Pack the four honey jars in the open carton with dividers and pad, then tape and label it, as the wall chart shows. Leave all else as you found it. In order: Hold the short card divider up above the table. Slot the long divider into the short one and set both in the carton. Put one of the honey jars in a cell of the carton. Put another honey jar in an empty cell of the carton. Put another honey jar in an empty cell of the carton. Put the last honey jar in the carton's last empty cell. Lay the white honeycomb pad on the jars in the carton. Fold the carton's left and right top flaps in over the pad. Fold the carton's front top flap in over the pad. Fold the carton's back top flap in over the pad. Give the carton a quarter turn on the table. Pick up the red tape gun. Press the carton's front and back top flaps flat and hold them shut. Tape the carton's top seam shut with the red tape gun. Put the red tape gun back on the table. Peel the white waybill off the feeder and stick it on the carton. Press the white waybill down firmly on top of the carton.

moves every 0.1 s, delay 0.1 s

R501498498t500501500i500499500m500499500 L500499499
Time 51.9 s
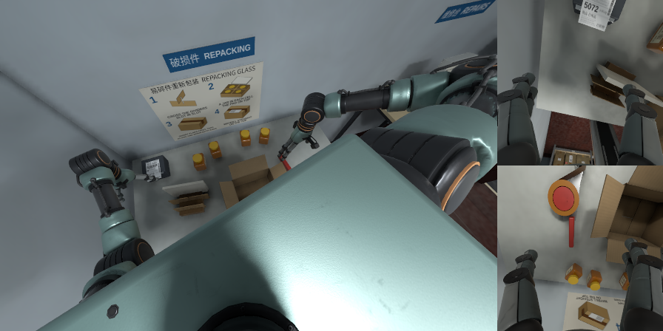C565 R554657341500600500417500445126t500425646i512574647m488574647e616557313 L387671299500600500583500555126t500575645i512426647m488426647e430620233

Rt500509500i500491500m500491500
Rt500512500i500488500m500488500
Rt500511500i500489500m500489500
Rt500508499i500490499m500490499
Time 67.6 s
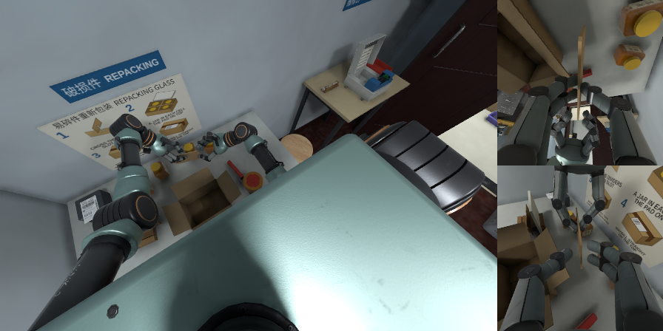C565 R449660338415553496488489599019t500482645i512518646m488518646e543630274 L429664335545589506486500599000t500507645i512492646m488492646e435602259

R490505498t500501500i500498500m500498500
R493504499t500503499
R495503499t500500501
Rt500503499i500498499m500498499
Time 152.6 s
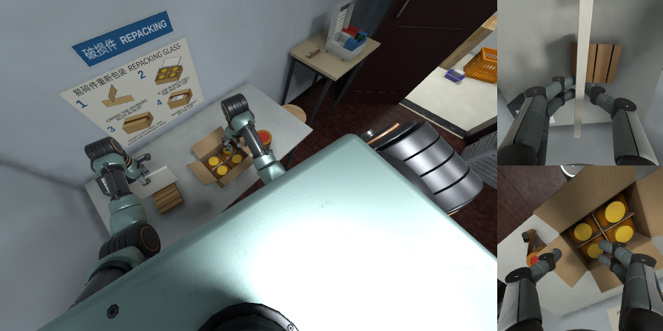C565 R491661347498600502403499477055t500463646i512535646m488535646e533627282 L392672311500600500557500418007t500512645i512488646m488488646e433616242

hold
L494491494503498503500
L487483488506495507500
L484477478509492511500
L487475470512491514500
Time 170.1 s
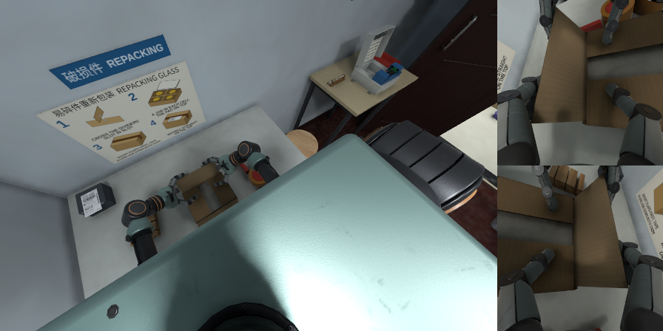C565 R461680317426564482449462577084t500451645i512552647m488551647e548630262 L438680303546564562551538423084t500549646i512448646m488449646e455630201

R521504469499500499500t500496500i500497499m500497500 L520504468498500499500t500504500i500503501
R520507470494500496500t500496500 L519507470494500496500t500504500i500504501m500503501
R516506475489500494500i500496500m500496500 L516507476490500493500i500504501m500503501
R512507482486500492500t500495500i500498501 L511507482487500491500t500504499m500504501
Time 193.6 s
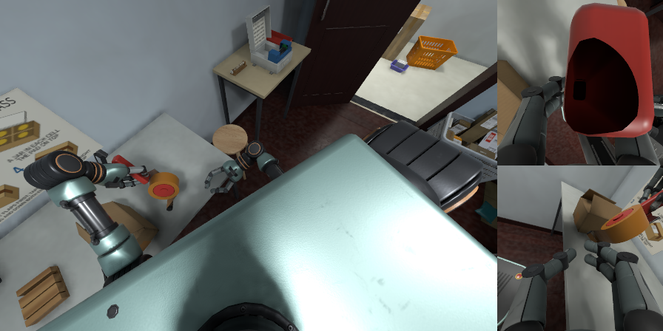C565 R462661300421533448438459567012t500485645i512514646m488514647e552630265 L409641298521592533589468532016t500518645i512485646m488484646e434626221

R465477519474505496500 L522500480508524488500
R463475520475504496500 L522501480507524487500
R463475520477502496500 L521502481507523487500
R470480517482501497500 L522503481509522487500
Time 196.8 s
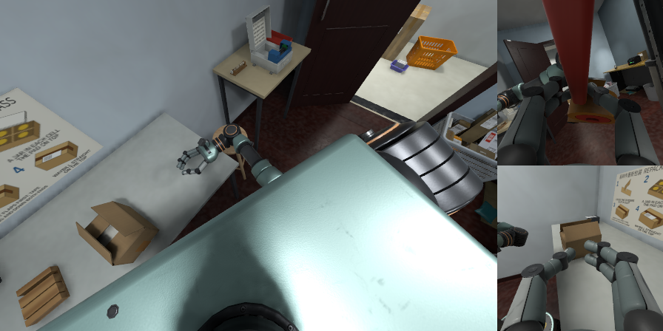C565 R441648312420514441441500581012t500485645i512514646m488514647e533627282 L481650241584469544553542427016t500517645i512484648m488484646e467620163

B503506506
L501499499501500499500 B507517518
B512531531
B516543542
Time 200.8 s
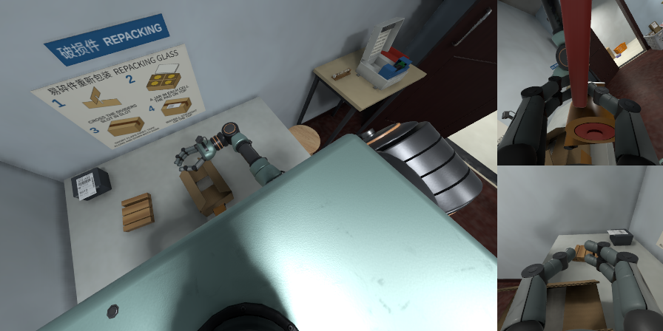C565 R438648315418514445445500583012t500485645i512514646m488514647e531626284 L488639242577494564547573450016t500517645i512484647m488484646e478603146

R501499500 L517495503505490519500
L515502502505491519500
L511508501504492517500
L506510500503495513500
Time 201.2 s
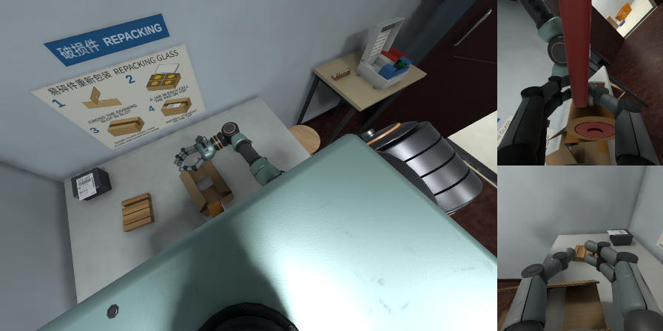C565 R437648315417514445445500583012t500485645i512514646m488514647e531626284 L493640244567510573531586460016t500517645i512484647m488485646e493592146

L503508499502497509500
L501504499501498505500
L500501499
hold
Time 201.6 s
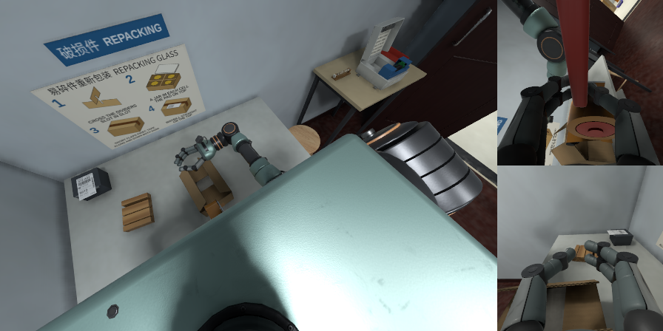C565 R438648315417514445445500583012t500485645i512514646m488514647e531626284 L494643244564515576525589462016t500517645i512483647m488485646e496590147

hold
B499499501
B495493507
B489485516
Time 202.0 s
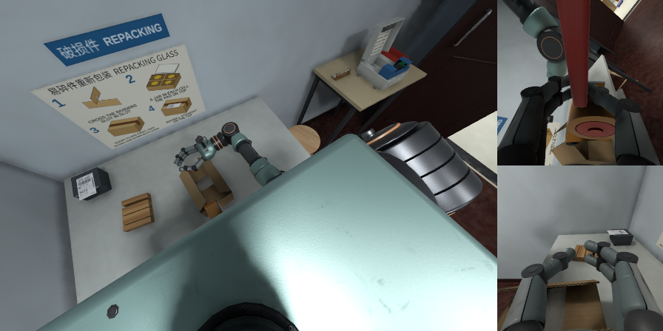C565 R438648315418514445445500583012t500485645i512514646m488514647e532626284 L494643244564514576525589462016t500517645i512483647m488485646e496590146

L503498499501500501500 B486480520
B489484516
hold
R498501501500500500500
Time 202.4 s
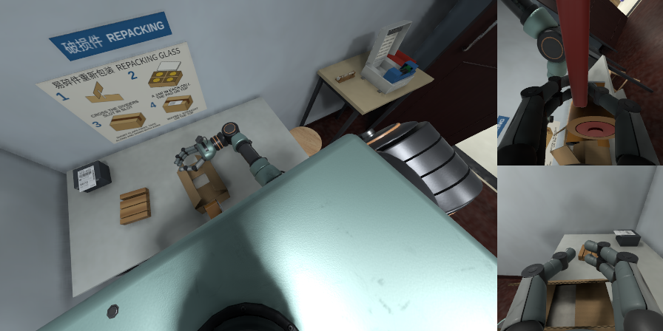C565 R436647316417513445445500583012t500485645i512514646m488514647e528626284 L493643244563515576524589462016t500517645i512483647m488485646e493590147

hold
hold
hold
hold
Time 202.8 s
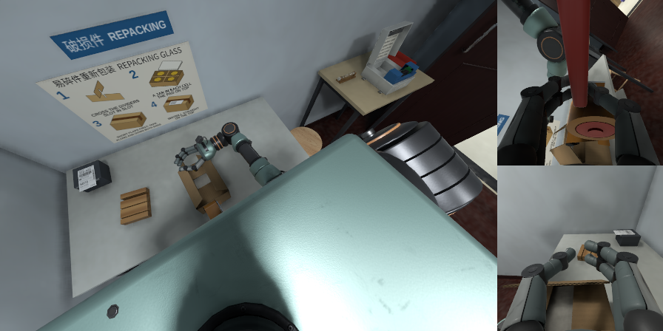C565 R438648315418514445445500583012t500485645i512514646m488514647e533626284 L495643244564514576525589462016t500517645i512483647m488485646e497590146

hold
hold
hold
hold
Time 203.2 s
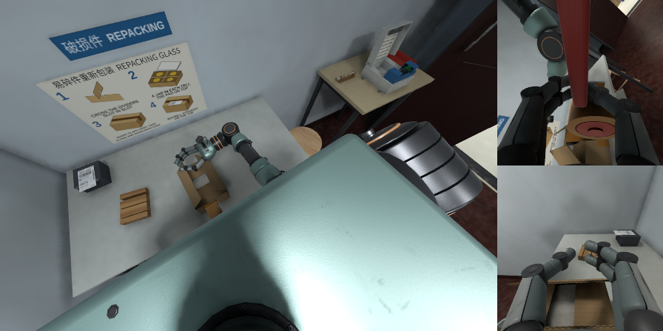C565 R438648315417514445445500583012t500485645i512514646m488514647e531626284 L494643244564514576525589462016t500517645i512483647m488485646e496590147

R499507499 L499509499
R499513499 L500521499
R499515498 L500538499501500500500
R498512499 L499549499
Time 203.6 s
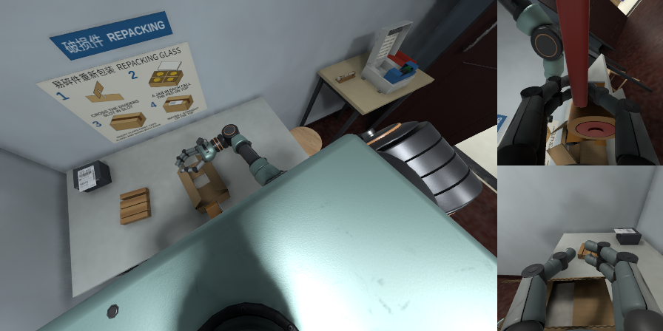C565 R437651315417514445445500583012t500485645i512514646m488514647e531626284 L494649244564514576525589462016t500517645i512483647m488485646e494592147

R498507499 L498553499
L498548499
R501500499 L500536499
L501523499
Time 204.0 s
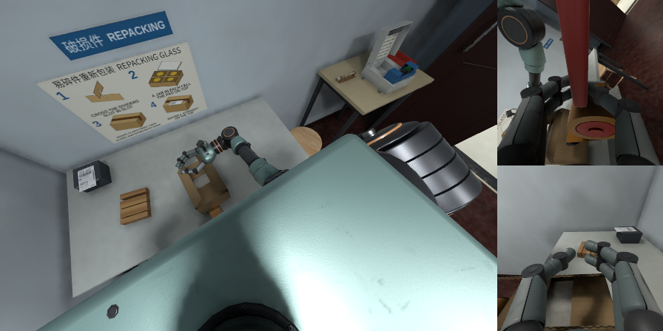C565 R437654315417514445445500583012t500485645i512514646m488514647e531625285 L493671244564513576526589463016t500517645i512483647m488485646e486606154

L501510499
hold
L500498499500500501500
hold
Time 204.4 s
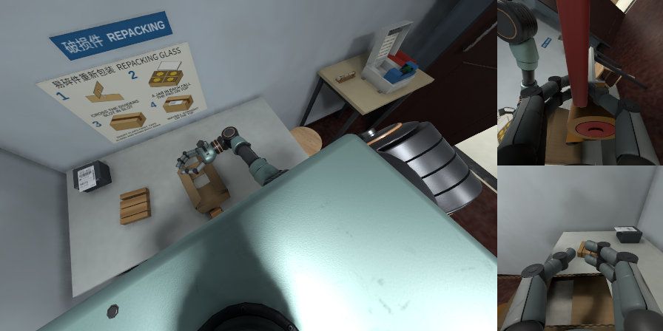C565 R437654315417514445445500583012t500485645i512514646m488514647e530626285 L493674244564514576526589463016t500517645i512483647m488485646e485607155

hold
R500504499 L501499500
R499510499
R497515498 L499500502503501500500
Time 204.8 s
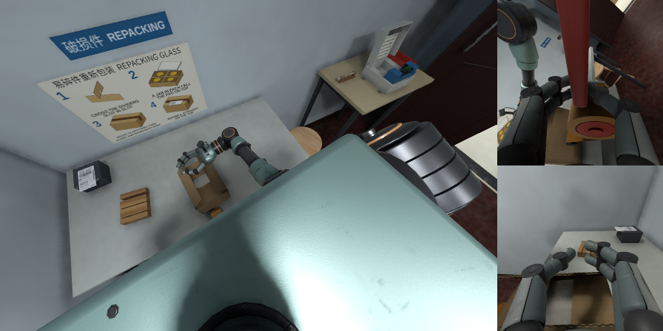C565 R437656315417514445445500583012t500485645i512514646m488514647e530625286 L493674244564514576525589462016t500517645i512483647m488485646e485607155

R496517497 L497501504505501500500
R496518497 L495502507508502500500
R498521497 L494503509510503500500
R503523500m500501500 L494502509510502501500
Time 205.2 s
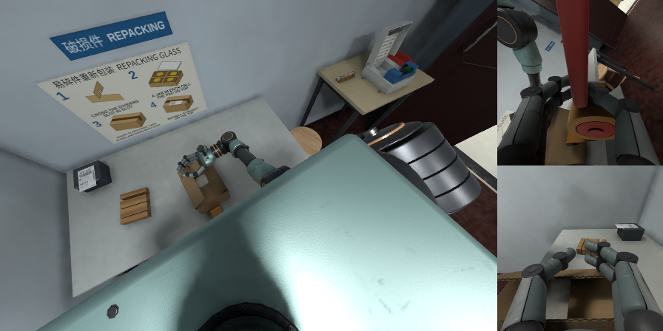C565 R435662314417514445445499583012t500485645i512514646m488514647e528624288 L492675246565508575525592469016t500517645i512483647m488485646e483610157

R508522504 L496501507508501503500
R512519506 L498500505506500504500
R512515506 L499499504505500504500
R510511505 L498498504504500503500i500523489m500513495
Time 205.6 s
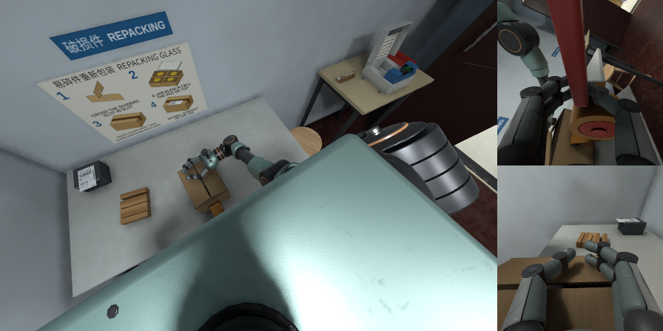C565 R438671316418514445444499583013t500485645i512514646m488515647e527622294 L490676248567502575522595478016t500517645i512483647m488485646e480614162

R507508504 L498498504504500503500
hold
R504504503
hold
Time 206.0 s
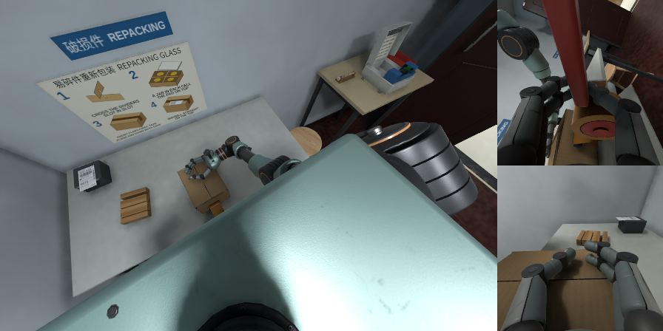C565 R439672317418513445444499583013t500485645i512514646m488515647e527621296 L490676248567502574520596480016t500518645i512482647m488486646e480615162

hold
L499497504503499502500
L499496503504499503500
Rm500499500 L499493502504499503500
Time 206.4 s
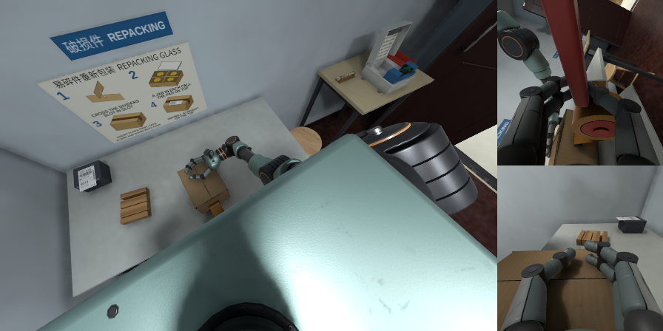C565 R439672317418513445444499583013t500485645i512514646m488515647e527621296 L490676248566501575519596481016t500518645i512482647m488486646e480614162

L500490502504500503500m500511496
L500488502
L500488502
L499487503502499501500
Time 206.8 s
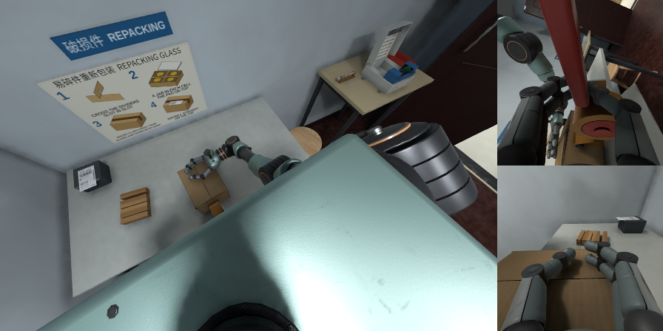C565 R439672317418513445444499583013t500485645i512514646m488515647e527621296 L490672248567501574518597483016t500518645i512482647m488486646e481613160

L499487503
Rm500500499 L499487503
L499488503
L500488503
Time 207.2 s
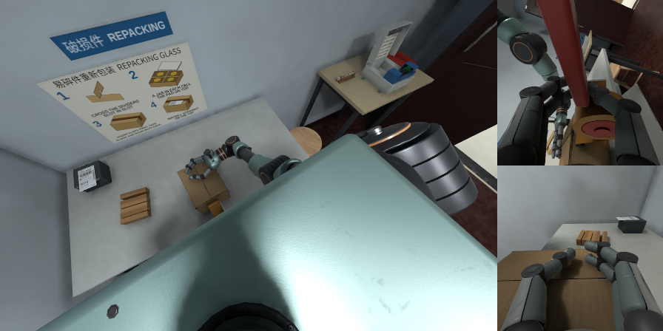C565 R439672317418513445444499583013t500485645i512514646m488515647e527621296 L490668248566501575518597483017t500518645i512482647m488486646e482611158

L500489502
L499491503
L499494503
L500497502499500500500
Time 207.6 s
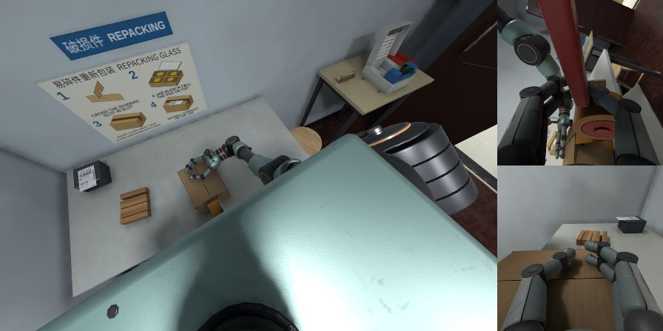C565 R439672317418513445444499583013t500485645i512514646m488515646e527621296 L490665248566501575518597483017t500518645i512482647m488486646e483609157

L501498501496500497500
L501496500492500495500
L501492500489500493500
L499481503487500492500
